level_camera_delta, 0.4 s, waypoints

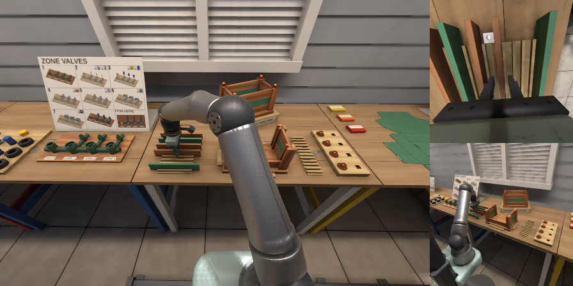R -183 582 529, 0 100 0, -1 0 -100, 30. Base. Camera 1446, 0 71 71, 100 0 0

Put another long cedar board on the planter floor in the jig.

R500497500500500500470
